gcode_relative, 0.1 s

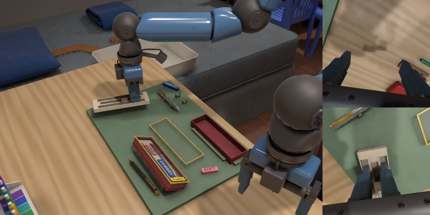R 389 -555 58, -1 0 -100, 61 79 -1, 20. L 527 -76 120, 0 0 -100, 0 100 0, 94. Camera 896 -12 597, -59 -51 -62, -64 77 -3

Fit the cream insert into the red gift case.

T1 G91 G1 X-3.1 Y17.0 Z5.6 A-0.3 B0.4 C8.1 S13.9
